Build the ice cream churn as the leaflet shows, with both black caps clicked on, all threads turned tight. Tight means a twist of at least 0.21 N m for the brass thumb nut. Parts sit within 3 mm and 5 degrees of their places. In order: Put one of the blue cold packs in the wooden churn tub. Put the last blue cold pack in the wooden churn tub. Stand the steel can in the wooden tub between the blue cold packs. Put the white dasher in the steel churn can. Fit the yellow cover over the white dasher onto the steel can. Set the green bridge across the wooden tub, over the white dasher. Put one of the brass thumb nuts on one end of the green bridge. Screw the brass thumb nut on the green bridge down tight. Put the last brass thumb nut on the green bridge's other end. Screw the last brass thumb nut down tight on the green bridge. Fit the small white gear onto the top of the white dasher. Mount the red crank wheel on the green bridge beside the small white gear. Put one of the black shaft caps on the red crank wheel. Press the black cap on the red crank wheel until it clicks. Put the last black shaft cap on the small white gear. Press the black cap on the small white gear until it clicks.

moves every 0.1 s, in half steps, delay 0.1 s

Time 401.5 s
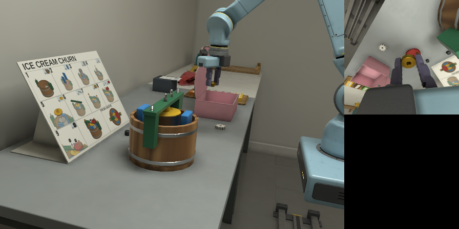C516 R538548527500600500425500434027e600450506

R430468397500476500500
R430482397500476500500
R429490394500474500500
R430496392500476500500
R430500392499476502500
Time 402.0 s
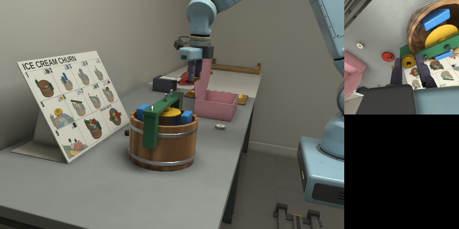C516 R519541498500600500443501418027e592452498

R427500393499476502500
R429502394500476500500
R429502394500476500500
R433506399500480500500
R441516409499486502500
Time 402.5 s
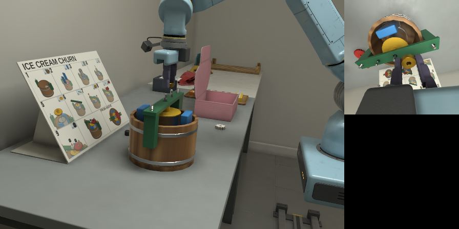C516 R500541468500600500463500407027e575461490

R457528435499492502500
R477536465
R492528490
R498512499
hold
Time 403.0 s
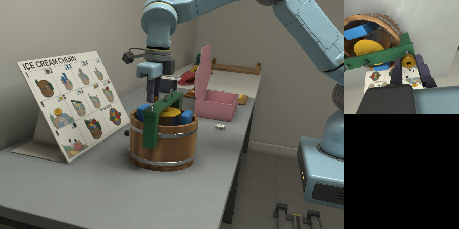C516 R492548456500600500467500405027e564470483

hold
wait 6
R500504500
R500508500
R500512500
R500516500
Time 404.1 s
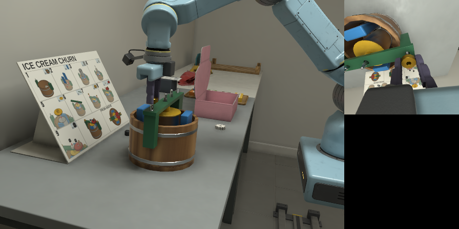C516 R492549456500600500467500405027e564471483

R500516500
R500514500500504500500
R503506499500528500500
R505502496500558500500
R507502493500584500500e511490469
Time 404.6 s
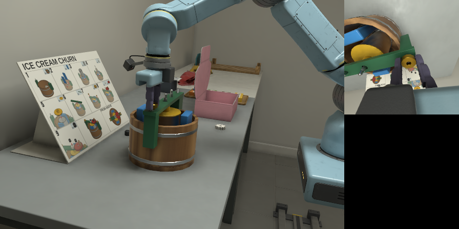C516 R492553456500600500459500409027e563471482

R506502492500596500500
R505502489500602500500
R503502488500606500500
R501502488500608500500
R499502487500608500500
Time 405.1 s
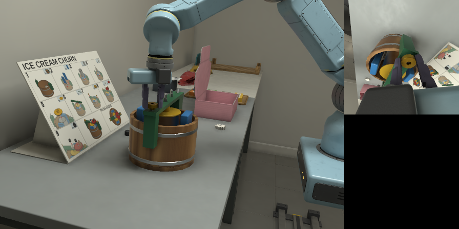C516 R494553454500600500403500476027e566469474

R496500488500610500500
R493500488500610500500
R491500492500610500500
R490500493500614500500
R489500495500616500500e498512457
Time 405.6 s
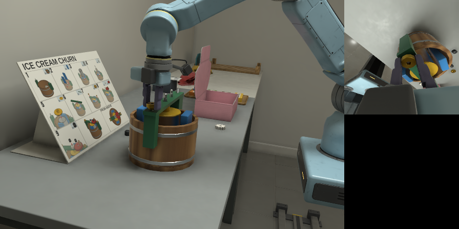C516 R493553451500600499430501571027e566470465

R487500498500616500500
R487500501500614500500
R488500504502616501500
R488500507502616501500
R492500509500616500500
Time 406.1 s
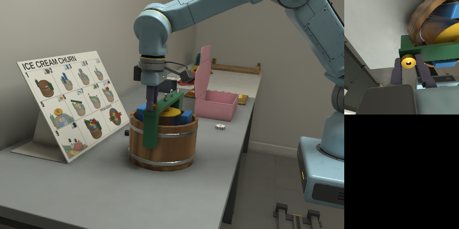C516 R489553450500600499521501598027e565474454

R493500510500614500500
R497500512500616500500
R498500513500616500500
R501500513500616500500e500522461
R504502512500616500500
